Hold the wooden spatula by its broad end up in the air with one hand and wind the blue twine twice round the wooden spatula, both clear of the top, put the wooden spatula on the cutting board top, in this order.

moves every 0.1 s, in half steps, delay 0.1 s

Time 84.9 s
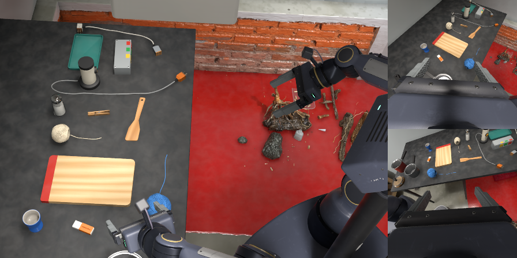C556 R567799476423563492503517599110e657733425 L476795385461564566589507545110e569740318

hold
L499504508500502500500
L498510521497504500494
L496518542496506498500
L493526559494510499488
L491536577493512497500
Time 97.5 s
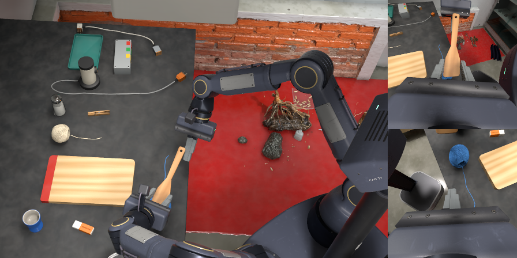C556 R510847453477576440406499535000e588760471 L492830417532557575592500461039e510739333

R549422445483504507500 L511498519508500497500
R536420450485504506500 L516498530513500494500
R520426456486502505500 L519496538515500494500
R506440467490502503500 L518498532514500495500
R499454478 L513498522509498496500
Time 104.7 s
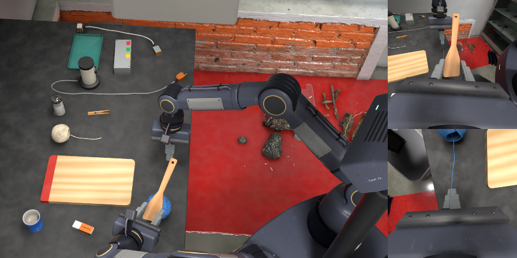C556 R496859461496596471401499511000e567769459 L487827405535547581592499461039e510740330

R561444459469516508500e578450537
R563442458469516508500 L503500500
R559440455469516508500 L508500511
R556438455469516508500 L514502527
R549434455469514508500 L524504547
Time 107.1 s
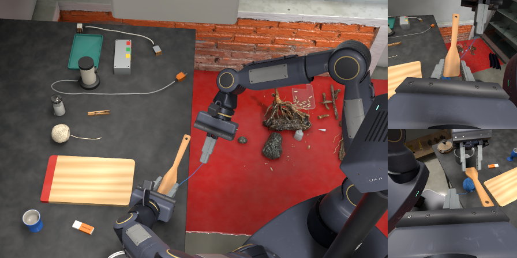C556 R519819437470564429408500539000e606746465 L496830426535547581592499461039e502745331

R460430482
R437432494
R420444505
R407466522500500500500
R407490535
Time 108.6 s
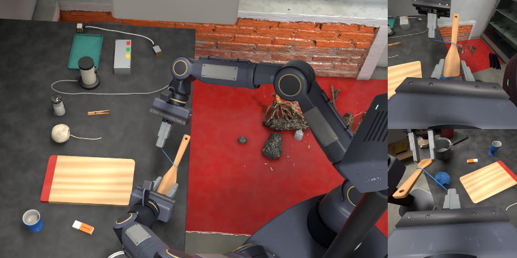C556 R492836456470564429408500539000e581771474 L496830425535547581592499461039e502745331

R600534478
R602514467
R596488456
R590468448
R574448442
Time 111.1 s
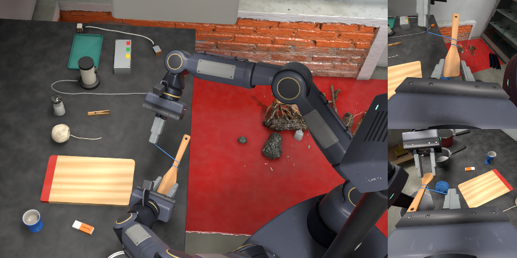C556 R486825453470564429408500539000e577770471 L496830425535547581592499461039e502745331

R576558500
R581538486
R578520479
R575502471
R573490465
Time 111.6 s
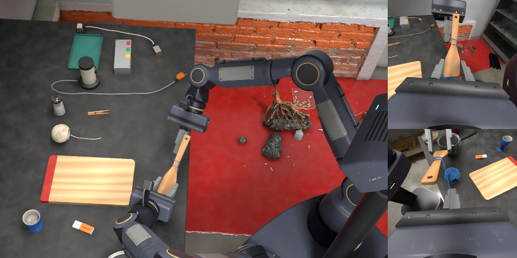C556 R503836452469564430408500540000e589764475 L496830425535547581592499461039e502745331

R565474461
R559460458
R546448457
R530440459
R511432460
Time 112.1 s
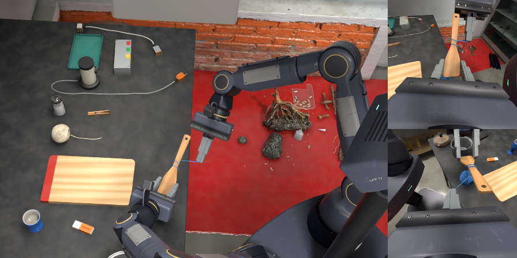C556 R518829442469564430408500540000e603752472 L496830425535547581592499461039e502745331

R497426465
R479428473
R464432481
R450444492
R442454502
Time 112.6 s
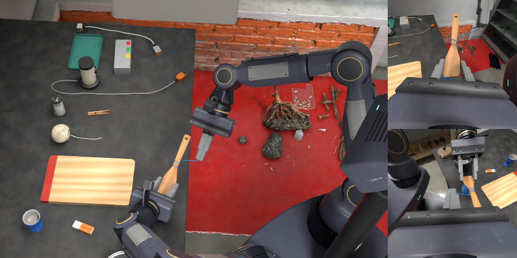C556 R515812434470564430408500539000e605745465 L496830425535547581592499461039e502745331

R436470514
R430484523
R432504532
R440522536
R455538540
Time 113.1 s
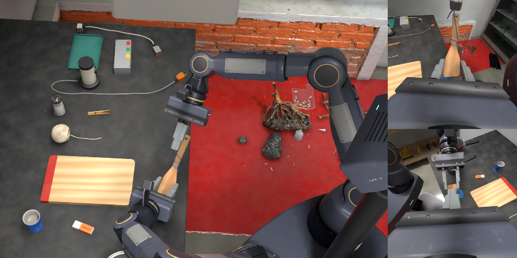C556 R498806439470564430408500539000e591752465 L496830425535547581592499461039e502745331

R469546539
R485542530
R495534521
R501516509
R502506503
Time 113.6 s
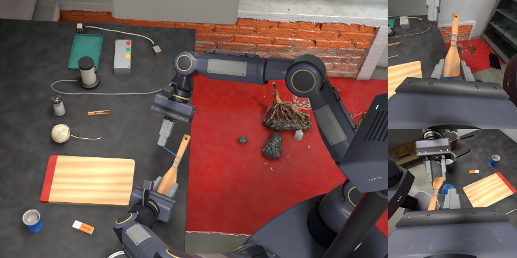C556 R490816447470564429408500539000e582762468 L496830425535547581592499461039e502745331

hold
hold
R504498499500500500516
hold
hold
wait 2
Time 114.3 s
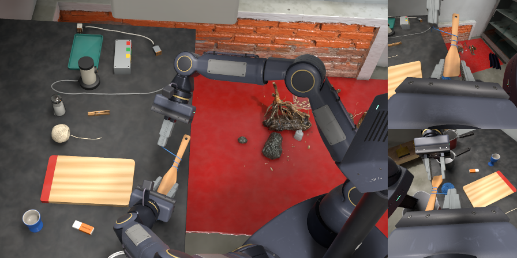C556 R490817447470564429408500539005e582762468 L496830425535547581592499461039e502745331

hold
R503498500
R505494511
R509488523
R519478540
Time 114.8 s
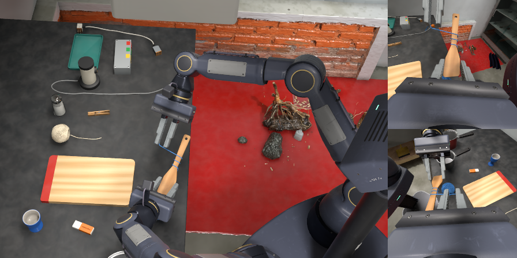C556 R490817448470564429408500539016e582763468 L496830425535547581592499461039e502745331

R531470554
R549464566504500499500 L496500498498496501500
R566464568509500496507 L486500498497490500500
R583464561514500495500 L472502495494482499500
R592468553515500494512 L459502495492474499500
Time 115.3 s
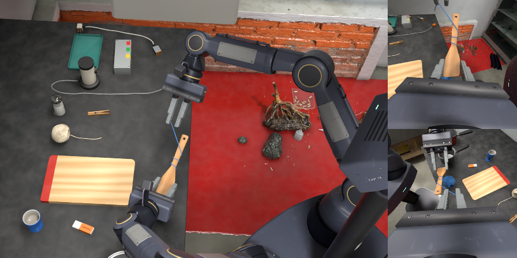C556 R499810462471567431408500539016e588760471 L494830425532548582593499464039e503745331

R591472541515500494500 L449504494489468498500
R579480528513500494507e555468495 L445506495488464497500
R560486519508500494500 L442508497488462497500
R543490511507498495500 L443508499488462497500
R525494504 L441508500488462497500
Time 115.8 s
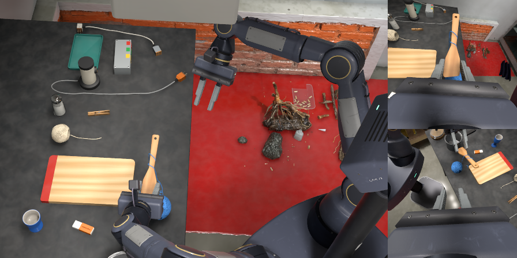C556 R519804472474575440408500540030e603750470 L481831424511555583599494491039e506742332

L440510499488462497500
L440512501488462497500
L441512503488462497500
R503498500 L442512505488462497500
R503498500 L443512506489462498500
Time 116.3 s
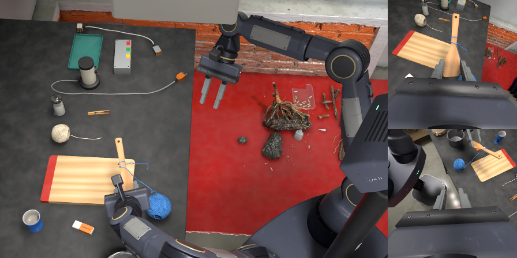C556 R522803472475577441408500539030e605749469 L465835425486564576596491525039e505742335

L444514508489462498500
L444518508488464497500
L447516508488466497500
L453516509489470498500
L457516509492470499500
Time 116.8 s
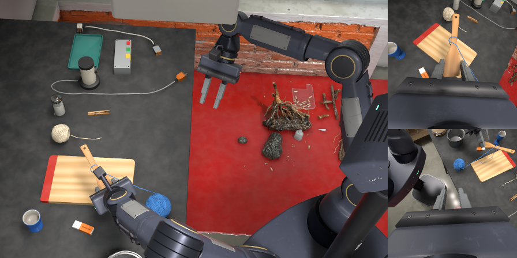C556 R522803473475577441408500539030e605749469 L450839427466572561583492555038e502741346

L457518509490472497500
L454520511490470497500
L453522514489470498500
L451526510489468498500
L458520510490472500500
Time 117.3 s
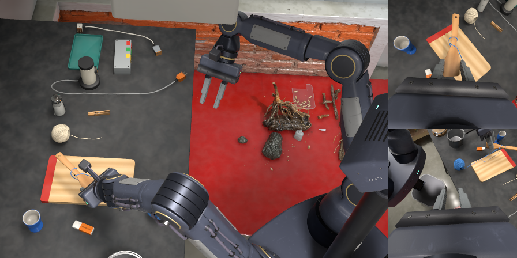C556 R522803473475577441408500539030e605749469 L438845430455577544566496575038e505740371

L469514508493478500500
L481508504496486501500
hold
L499500498
hold
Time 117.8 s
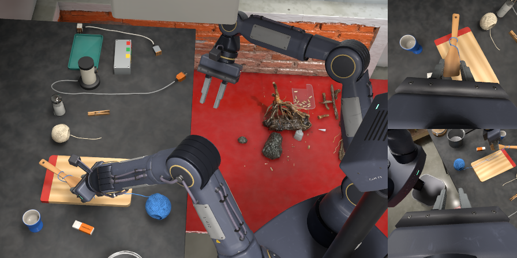C556 R522803473475577441408500539030e605749469 L431848432449580532553500585038e511744393

hold
hold
hold
hold
hold
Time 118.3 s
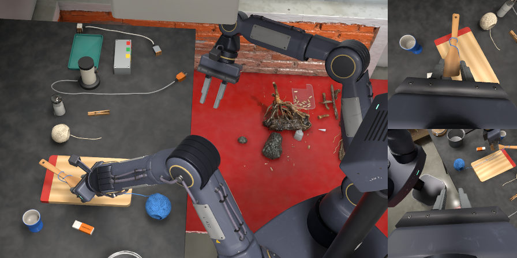C556 R522803473475577441408500539030e605749469 L431848432449580532553500585038e511745393

hold
hold
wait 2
L505492497500504500500
L509486496503510500500
L515478497506520501500
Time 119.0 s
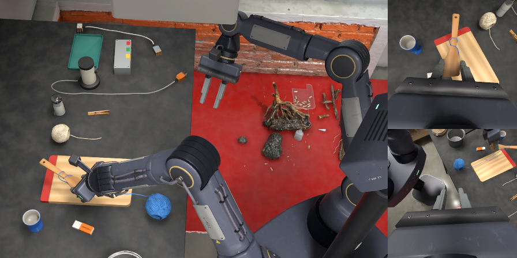C556 R522803473475577441408500539030e605749469 L431847432450580534555499583038e510743390

L519472496507526500500
L522466497510534500500
L528464497510538500500
L526462499510538500500
L528464502510538500500
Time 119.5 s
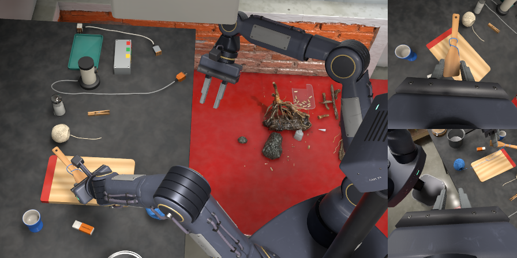C556 R522803472475577441408500539030e605749469 L436840431461577551575495566038e505740372

L527468503512538499500e488500449
R502500499 L528468505513538501500
R498506501497504502500 L528468505511538502500
R495514503493508505500 L529468506511538502500
R491526509490512510500 L529472509510538500500
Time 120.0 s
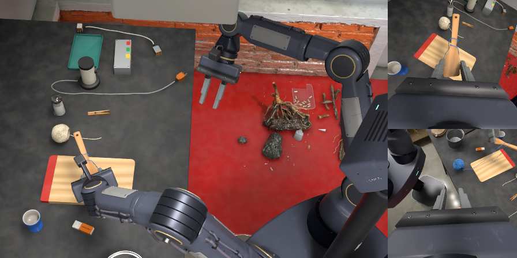C556 R522804473473575440409500541030e605750470 L444832433482570569594490534038e503739359

R484534509487514512497 L530474511510538500500
R478542511482518513500 L530476511510538500500
R471546508479520515500 L531476512512538499500
R469548508478522518500 L530476515512538499500
R465550506477522519500 L532478517510538500500
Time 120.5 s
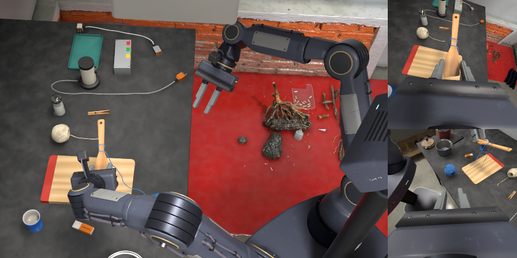C556 R515815475454560435417497555027e607756477 L451826436508563577599488500038e500741358

R462546502478522518500 L531480520510538500500
R460546502478524518500 L531480520511538502500
R460542499478522518500 L531482520511538502500
R459540497477522516500 L535480522510538500500
R462534495480520514500 L535482524510538500500
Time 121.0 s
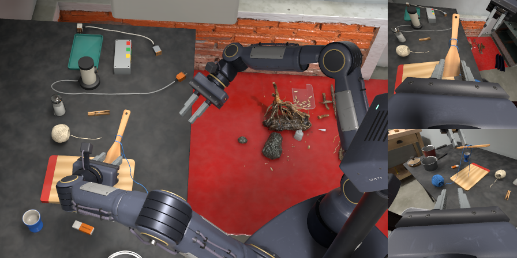C556 R505826476436541435428497570027e607764484 L458822441530557576595491469038e496744361

R469528495485518513500 L536484526510536500500
R478520496490512510500 L536484526512536499500
R484514499492508506500 L538484529512538499500
R492504499495504503500 L538486529510538500500
L540486528511538502500
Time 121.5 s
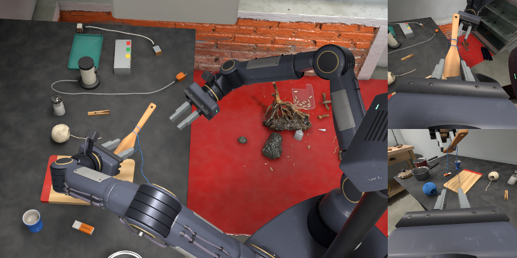C556 R498832475426528439437500578027e606774490 L466818448555551567579495439038e491750367

L540488528510534500500
L536488526507526500500
L536490519504516499500
L534490513
L521492505
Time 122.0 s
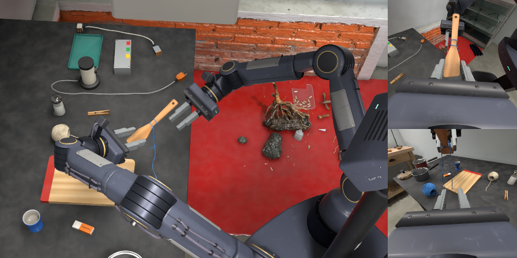C556 R498832475425528440437500578027e606775490 L475815454569547555563499422038e488754374

hold
L502500499
hold
hold
hold
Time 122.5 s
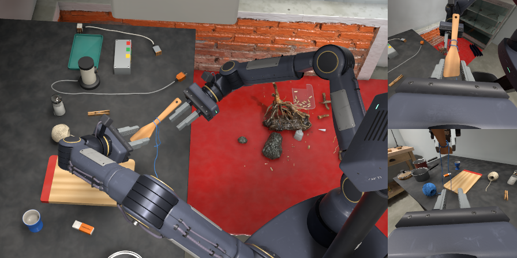C556 R498832475425528440437500578027e606775490 L477815455569547556563499423038e489753374

hold
hold
hold
hold
hold
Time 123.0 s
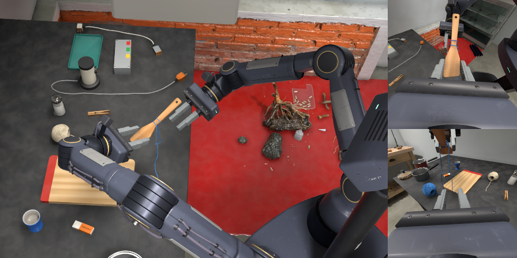C556 R498832475425528440437500578027e606775490 L477815455569547556563499423038e489753374

hold
hold
hold
hold
hold
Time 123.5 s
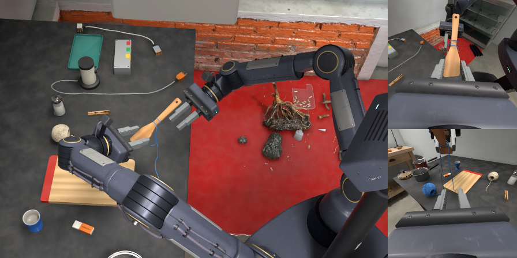C556 R498832475425528440437500578027e606775490 L477815455569547556563499423038e489753374

hold
hold
hold
hold
hold
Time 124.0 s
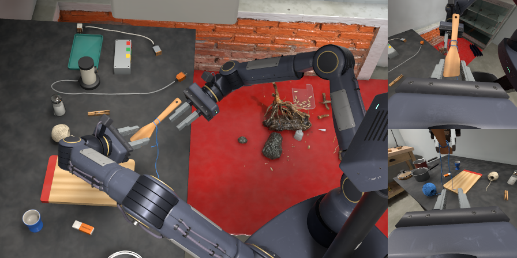C556 R498832475425528440437500578027e606775490 L477815455569547556563499423038e489753374

hold
hold
hold
R493506490500500503497
R483512483
R469520470498500504500
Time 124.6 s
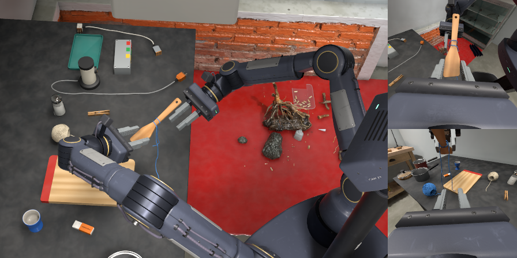C556 R498832475425527440437500578027e605775490 L477815455569547556563499423038e489753374

R460524465496500505500
R457528460496500505497
R460524465498502504500
R464516467
R473510475
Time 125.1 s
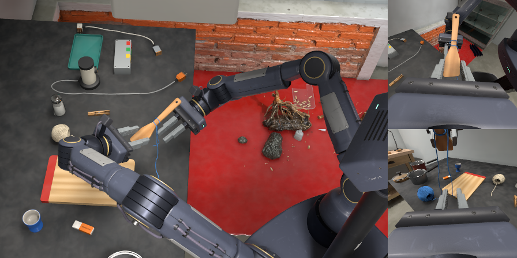C556 R488839466424523439437500578021e597783491 L477815455569547556563499423038e489753374

R479508481500500500500
R484504484
R493502490
R499500496
hold
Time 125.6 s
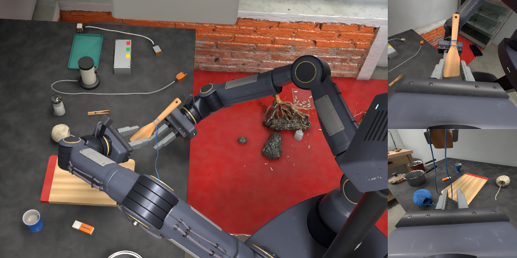C556 R482841462424523439437500578021e592786490 L477815455569547556563499423038e489753374

R503498500500500500497
R502498499500500500496
hold
R502498499500500500497
hold
R503498500500500500497
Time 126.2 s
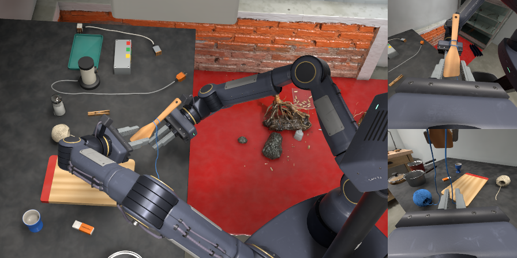C556 R482841462424523439437500578014e592786489 L477815455569547556563499423038e489753374

hold
R502498499500500500497
hold
R503498498500500500497
hold
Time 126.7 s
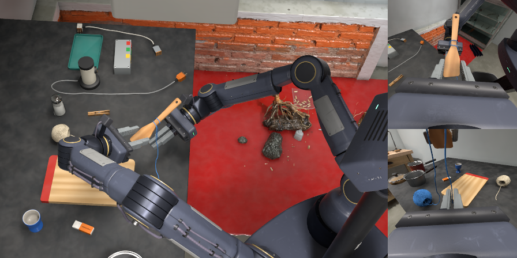C556 R482841462424523439437500578006e592786489 L477815455569547556563499423038e489753374

hold
hold
hold
hold
hold
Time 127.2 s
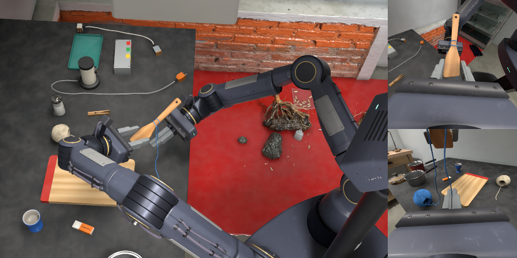C556 R482841462424523439437500578000e592786489 L477815455569547556563499423038e489753374

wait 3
R517492510
R532484521
R554476531
R569470532502500499500
R581466524505500497500
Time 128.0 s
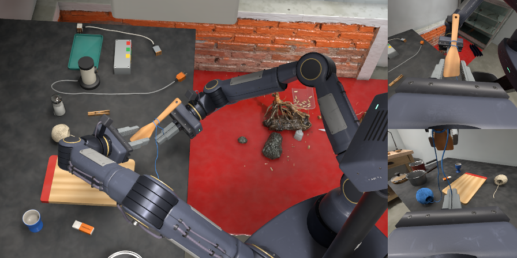C556 R487839465424523439437500578000e597783491 L477815455569547556563499423038e489753374

R582462508509500491500
R574458484511498485500
R565452464516498481500
R547448445517498478500
R529446437517500478500
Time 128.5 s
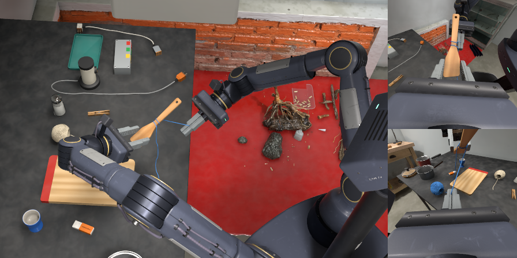C556 R506829465427535441437500578000e612764485 L477815455569547556563499423038e489753374

R512438437517500478500
R501430446519500479500
R487424458518500480500
R478422469514500482500
R467422484511500485500
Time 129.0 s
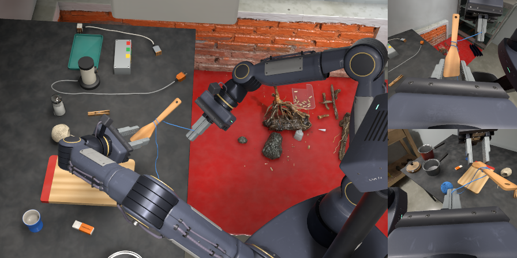C556 R509813451435556449438500578000e614744466 L477815455569547556563499423038e489753374

R459426497507500490500
R448430513504500495500
R442442529
R439456546 L503498500
R439472559
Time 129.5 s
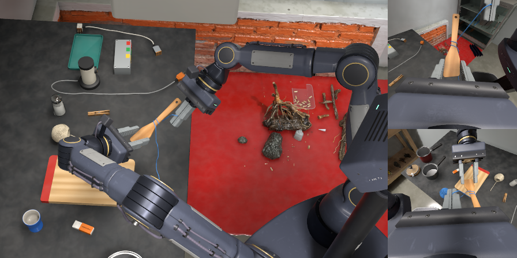C556 R497795452440564452437500578000e606741459 L477815455569547556563499423038e489753374

R443490565
R448504569501500502500
R461522569 L503498498
R473538566
R488544553
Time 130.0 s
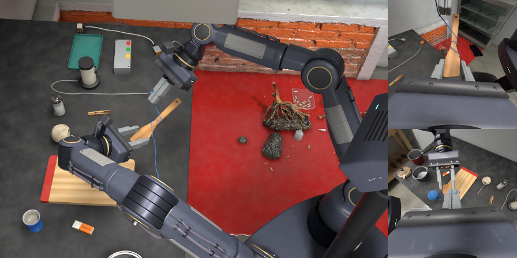C556 R482794469441565452437500578000e589753464 L477815455569546556563499423038e489753374

R501544536
R511546526
R516548518
R520550515
R524548510
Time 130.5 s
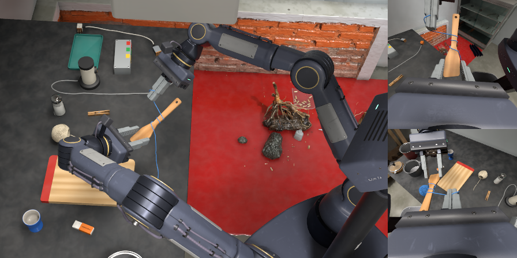C556 R482807479440564452437500578000e587761471 L477815455569547556563499423038e489753373

R530546504
R532542497
R531536495
R525526494
R515514494
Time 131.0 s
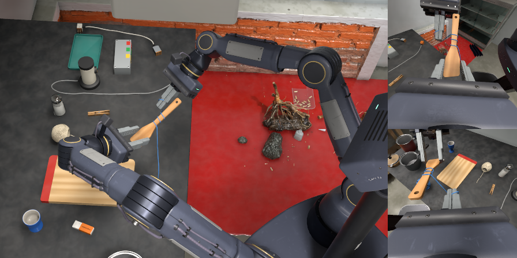C556 R489818479440564452437500578000e592760473 L477815455569547556563499423038e489753374

hold
hold
hold
hold
hold
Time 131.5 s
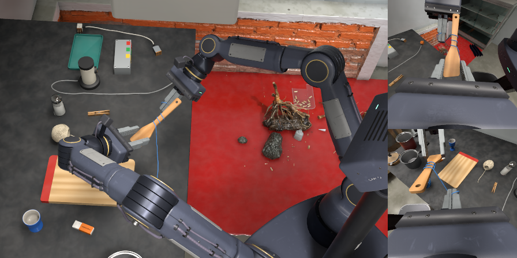C556 R490820479440564452437500578000e593759474 L477815455569547556563499423038e489753374

hold
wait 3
R503498500500500500513
hold
hold
hold
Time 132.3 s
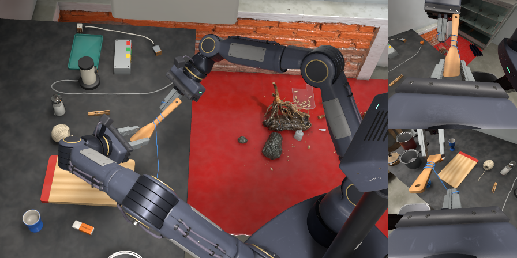C556 R490820479440564452437500578004e593759474 L477815455569547556563499423038e489753374

hold
hold
hold
hold
hold
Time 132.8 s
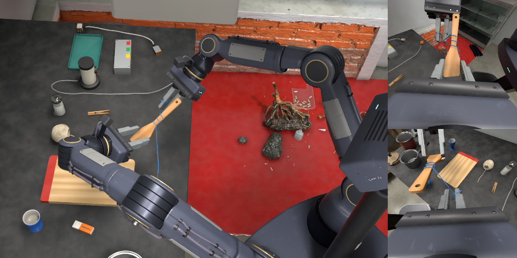C556 R490820479440564452437500578014e593759474 L477815455569547556563499423038e489753374

R515490507
R527482517502500499500e517496507
R545476529505500494500e525488504
R556478537507500490500
R565480540511500487500
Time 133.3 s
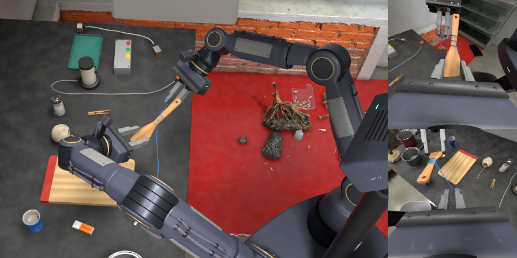C556 R496817483442567454437500578014e596758474 L477815455569547556563499423038e489753374

R569484542511500487500
R569486542511500487500
R567490538510500486500
R555494529509500489500
R538496519507500493500
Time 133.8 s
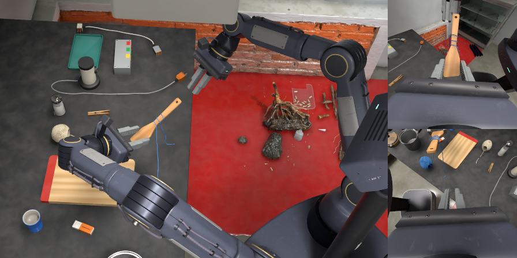C556 R512813493450577460438500578014e604752472 L477815455569547556563499423038e489753374

R521496509
hold
hold
R502500499
hold
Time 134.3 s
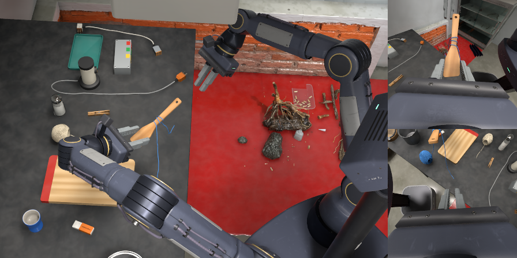C556 R516813495452579462438500578014e606751471 L477815455569547556563499423038e489753374

hold
hold
hold
hold
hold
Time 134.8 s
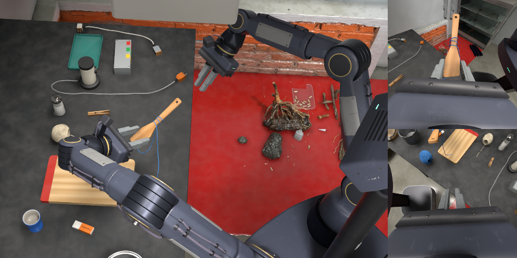C556 R516813495452579462438500578014e606751471 L477815455569547556563499423038e489753374

hold
hold
hold
hold
hold
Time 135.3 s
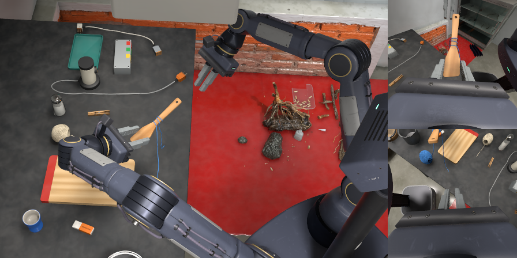C556 R516813495452579462438500578014e606751471 L477815455569547556563499423038e489753374

hold
hold
hold
hold
hold
